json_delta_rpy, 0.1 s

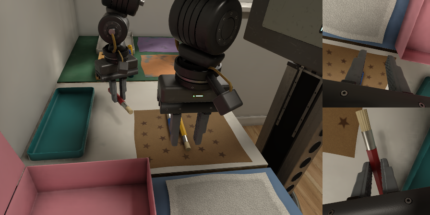R 598 -151 72, 0 0 -100, 99 16 0, 16. L 554 166 160, 0 0 -100, 96 -29 0, 34. Base. Camera 741 424 441, -37 -73 -57, -91 42 6

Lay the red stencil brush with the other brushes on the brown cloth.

{"right": {"position": {"x": -18.0, "y": 18.5, "z": 1.9}, "rotation": {"roll": 0.0, "pitch": -0.1, "yaw": -3.4}, "grip": 0.08}}
